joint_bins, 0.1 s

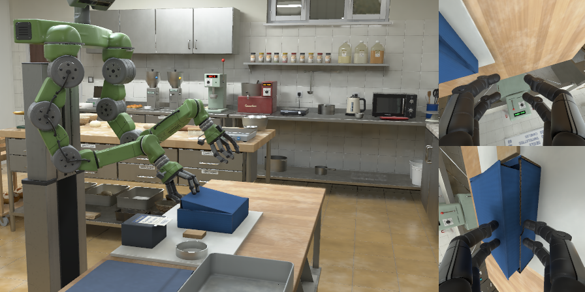R joints -43 -28 38 91 -6 -84 -109, 471 -1 104, 69 -2 -73, -73 2 -69, 41, tips 19 -30 146, 18 28 146, -18 27 147, -18 -30 147. L joints 2 -14 39 101 28 -104 -75, 572 231 223, 64 9 -77, 17 95 26, 40, tips 18 28 147, 18 -28 146, -18 -28 146, -18 28 146. Torso joints 840. Base. Camera 1080 -1699 591, -27 95 -16, 96 28 1

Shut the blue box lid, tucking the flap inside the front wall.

129 129 127 126 130 128 128 81 128 128 128 128 128 128 128 128 128 128 128 128 128 128 128 128 128 128 128 79 128 128 128 128 128 128 128 128 128 128 128 128 128 128 128 128
